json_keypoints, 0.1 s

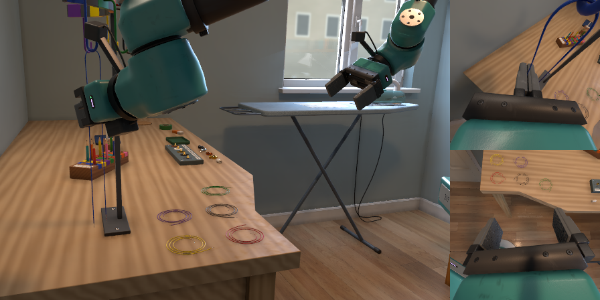R 437 -93 1046, 70 38 -60, 59 -78 20, 94. L 864 348 1031, 86 -38 -34, -41 -91 -1, 0. Camera 527 916 1122, 19 -96 -22, -98 -20 3
{"right": {"points": [352.5, -138.8, 1117.6, 403.4, -48.8, 1034.2, 470.8, -137.9, 1057.1]}, "left": {"points": [761.1, 393.3, 1071.7, 860.4, 338.5, 1031.3, 868.6, 356.9, 1031.5]}}

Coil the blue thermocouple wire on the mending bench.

{"right": {"points": [355.2, -139.5, 1118.1, 405.4, -48.4, 1035.5, 472.1, -138.8, 1054.9]}, "left": {"points": [762.0, 393.4, 1075.2, 861.3, 338.5, 1034.8, 869.6, 357.3, 1035.0]}}
